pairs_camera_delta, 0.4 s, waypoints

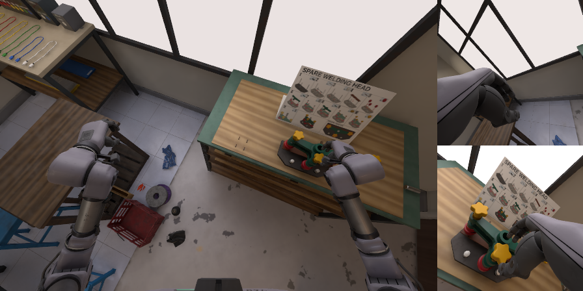R 444 45 680, 1 37 93, 41 -85 33, 55, tips 14 12 124, 24 83 125, 5 81 125, -11 40 65, -27 38 59. L -379 -40 597, -7 3 100, 18 98 -2, 27, tips 15 -26 125, 22 -68 126, 5 -67 125, -11 -40 66, -27 -38 59. Base. Head 0 69. Camera 853, 0 -36 -93

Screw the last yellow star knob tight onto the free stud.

R: position x=+26 y=-14 z=-13 rotation rx=-0.1 ry=-1.6 rz=-2.8 grip=-1 thumb thumb_x=+0 thumb_y=+0 thumb_z=+0 index index_x=+0 index_y=-1 index_z=+0 middle middle_x=+0 middle_y=+0 middle_z=+0 ring ring_x=+0 ring_y=+0 ring_z=+0 little little_x=+0 little_y=+0 little_z=+0 | L: position x=+0 y=+0 z=+0 rotation rx=+0.0 ry=-0.1 rz=+0.0 grip=+1 thumb thumb_x=+0 thumb_y=+0 thumb_z=+0 index index_x=+0 index_y=+0 index_z=+0 middle middle_x=+0 middle_y=+0 middle_z=+0 ring ring_x=+0 ring_y=+0 ring_z=+0 little little_x=+0 little_y=+0 little_z=+0 | base forward=+0 left=+0 turn_left=+0.0
